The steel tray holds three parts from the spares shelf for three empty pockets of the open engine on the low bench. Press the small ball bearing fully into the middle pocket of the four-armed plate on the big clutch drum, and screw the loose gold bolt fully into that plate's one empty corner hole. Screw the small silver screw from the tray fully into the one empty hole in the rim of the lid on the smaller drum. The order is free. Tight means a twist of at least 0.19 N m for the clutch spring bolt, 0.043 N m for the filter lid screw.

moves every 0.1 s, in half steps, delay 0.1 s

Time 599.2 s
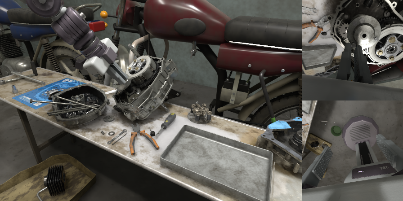C529 R498484256500600500529500404104e516405196 L475567398554580527536449578009e394466360

L494502496571604535500e503500501
L492502497570604533500
L493502498568598532500
L494500500557582528505
L497498499515522507500
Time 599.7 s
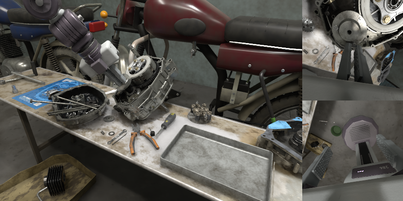C529 R498484256500600500529500404104e516405196 L474568397554580527584447488009e394465360

L501494497471458485500
L504494499443414472500
L506492500432400468500
L506494500429396465500
L503494503429396465500e493512498
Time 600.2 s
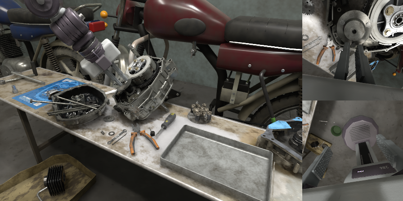C529 R498484256500600500529500404104e516405196 L474567397554580527568440542014e394465360

L501494504434402467500
L501492504445416474493
L499498498485476493500
L500500496526542514500
L497502493557586528500
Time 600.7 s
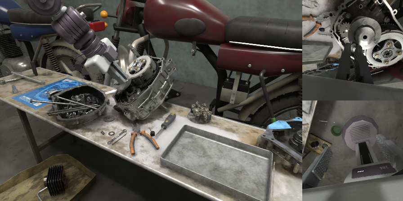C529 R498484256500600500529500404104e516405196 L475567398554580528521456587010e393467359

L497504493568602534500
L495504493571604535500
L494504496571604535500
L495504498568600532500
L495502498558588529500
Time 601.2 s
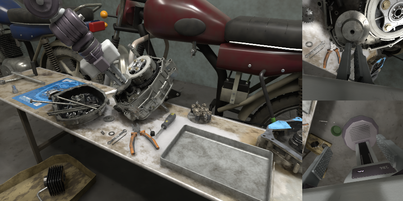C529 R498484256500600500529500404104e516405196 L474568397553580528582443508009e395465360

L496502500537558520500
L499500498
hold
hold
L503496497479470489504
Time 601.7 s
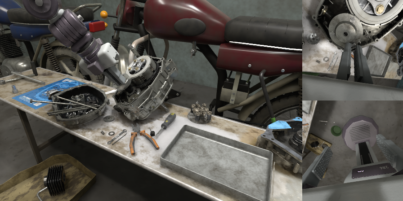C529 R498484256500600500529500404104e516405196 L473569397553580527584455468009e395464360

L506494498457438478500e493512498
L506494498439410469500
L504492500434400467500
L503492501430394467500
L505492502429394465500
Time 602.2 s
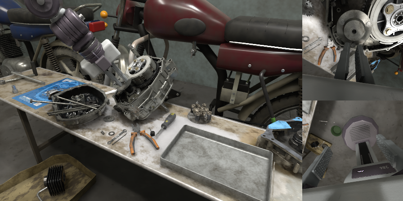C529 R498484256500600500529500404104e516405196 L474568397554580527569440539013e394466360

L504494505435404469500
L501494504448422475493
L500496500485476493500
L498500494523534510500
L497502493554580524500
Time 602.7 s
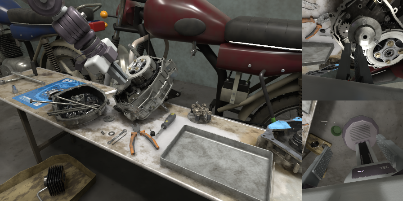C529 R498484256500600500529500404104e516405196 L475567398553580527524455586010e394467360

L495502493565598531500
L493502494571604535500
L494502496571604535500
L493502498565594531500e503502501
L495500498552576523510
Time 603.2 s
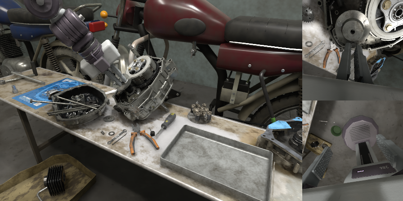C529 R498484256500600500529500404104e516405196 L474568397554580527582443508009e395465360

L497498499515522507504
L501494497474464488500
L504494499445420474500
L506494500434402467500
L505494502430396467500
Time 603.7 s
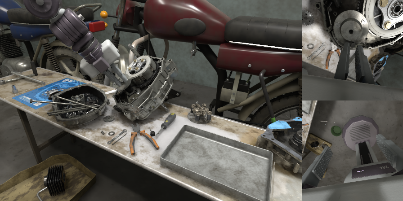C529 R498484256500600500529500404104e516405196 L474568397554580527577440521013e394465360

L503492503430396467500
L501492504435404469500
L501494502450424474493
L500496500486478492500e496508500
L499500496524536512500
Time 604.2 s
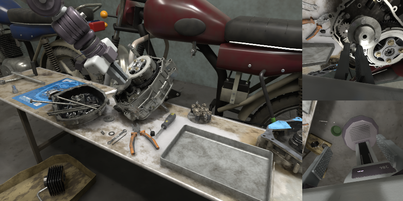C529 R498484256500600500529500404104e516405196 L475567398554580527518457588011e394466360

L497502493553580527500
L495504493566598533500
L493504494570604533500
L494504496570604533500
L493502498565594531500
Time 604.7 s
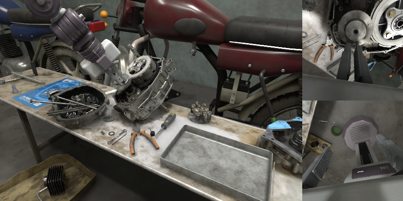C529 R498484256500600500529500404104e516405196 L474568397554580527575440528009e394466360

L496502500550574526504
L497498499514520508500
L502496499476464488500
L504494499447422473500
L506492498434404467500e493512498
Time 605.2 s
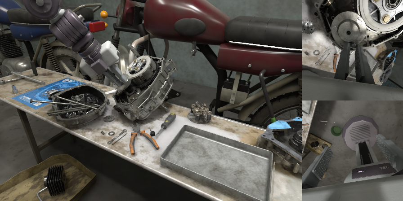C529 R498484256500600500529500404104e516405196 L474568397554580527583444502013e395465360

L504492500430396467500
L505492502430396467500
L501494504437404468500
L501494504450424474493
L500496500486480492500
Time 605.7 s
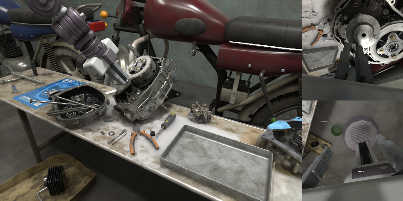C529 R498484256500600500529500404104e516405196 L475567398554580527527453584013e394467360

L499500496524538512500
L497502493555580526500
L495502493566598533500
L493504494571604535497
L492504497570604533497
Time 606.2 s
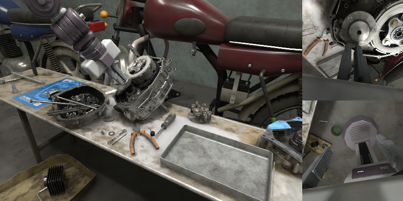C529 R498484256500600500529500404104e516405196 L475568397554580527565441547008e394466360

L493502498564594529500
L494500500552576525506
L497498499515522507500e500506500
L502494499476462488500
L506494498445420474500
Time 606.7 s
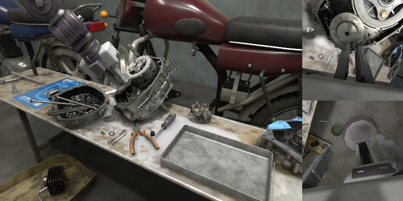C529 R498484256500600500529500404104e516405196 L474569397554580527584448486014e395465360

L506492500433402470500
L504494500430396467500
L503492503432396466500
L501494504437406468500
L501494504450424474492
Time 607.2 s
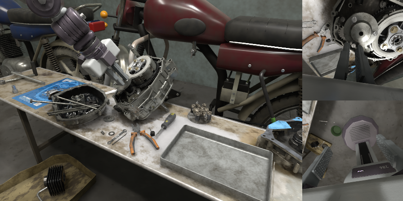C529 R498484256500600500529500404104e516405196 L475567398554580527541447574014e394466360

L502498499486480492500
L500500494524538512500
L497502493553580527500e498502501
L495502491566598533500
L493502494570604533497
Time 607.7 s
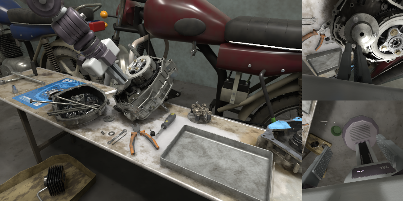C529 R498484256500600500529500404104e516405196 L475568397554580527552444564008e394466360

L493502494570604533500
L492502497565594531500
L493502498555580526500
L495500498534550517500
hold
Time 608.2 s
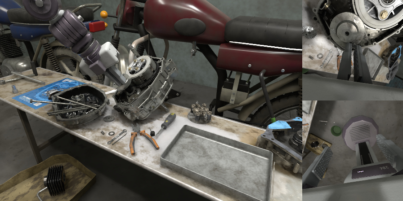C529 R498484256500600500529500404104e516405196 L473569397554580527584451477008e395465360

hold
hold
L503494497481472490506
L503494497461444481500
L506492498443416472500
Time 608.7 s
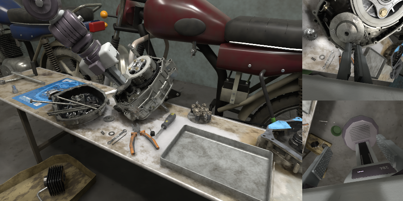C529 R498484256500600500529500404104e516405196 L474569397554580527584448485011e395465360

L504492500435402469500
L505492502430396467500
L504492505431396464500e493512498
L502494506437406468500
L501494502450426476493
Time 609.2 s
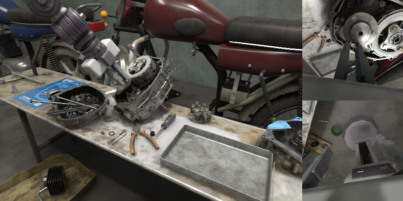C529 R498484256500600500529500404104e516405196 L475567398554580527542446573014e394466360

L499498498485478495500
L500500496523534510500
L498502494552578525500
L497502493565596531497
L496504495571604535500
